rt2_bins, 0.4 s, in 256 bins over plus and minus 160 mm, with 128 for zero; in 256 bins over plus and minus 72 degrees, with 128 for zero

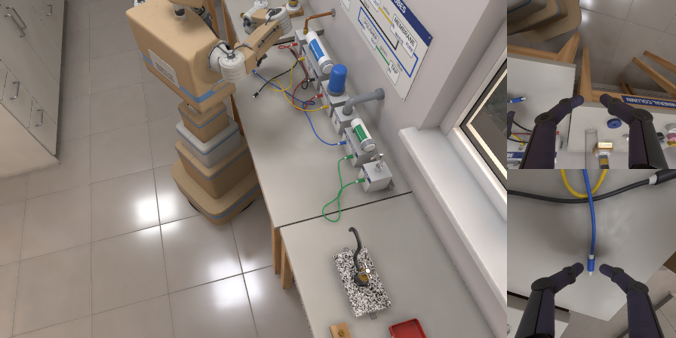R 351 -24 51, 1 8 -100, -100 10 -1, 23, tips 0 -20 146, 0 20 146. L 317 245 125, 31 -4 -95, 25 97 4, 24, tips 0 21 146, 0 -19 146. Base. Camera -566 -1097 1328, 32 42 -85, 73 -69 -6

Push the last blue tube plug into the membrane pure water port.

0 127 131 125 128 128 128 207 128 128 128 128 128 128 128 128 128 128 128 128 206 128 128 128 128 128 128 128 128 128
